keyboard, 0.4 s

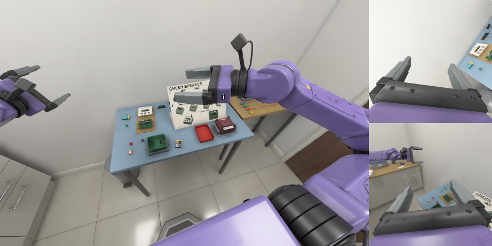R 3 186 313, -93 21 30, 27 -14 95, 94. L -459 223 382, -6 15 99, 38 92 -12, 94. Base. Head -19 48. Camera 698, 0 74 67, 100 0 0

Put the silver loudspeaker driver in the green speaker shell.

L> a4 f50 s24 k24 j18
